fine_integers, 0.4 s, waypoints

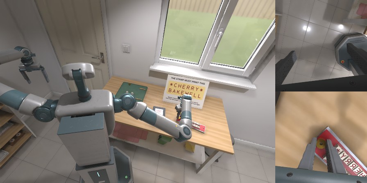R 184 -757 39, 0 0 -100, 0 -100 0, 23. L 474 439 377, 0 0 -100, 0 -100 0, 128. Base. Camera -543 -174 1112, 72 -16 -67, -18 -98 4
18435,-75700,3855,31386,23,-9,2312,47421,43904,37676,31414,13,-20,12800,0,0,0

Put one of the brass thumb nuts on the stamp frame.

18481,-75645,3965,31236,3145,-34,3412,47468,43913,37653,31408,9,-13,12800,-3,-4,-3
